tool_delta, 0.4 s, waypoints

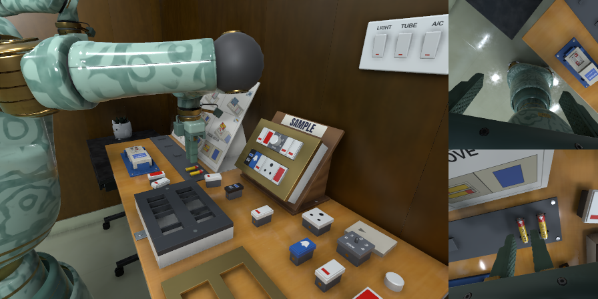R -98 298 661, 0 100 1, 50 1 -87, 22. L -488 72 836, 0 100 0, 87 0 -50, 110. Base. Camera 350, 0 38 92, 100 0 0

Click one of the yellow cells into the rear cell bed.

R499499531499500499500 L500500500 B500500500
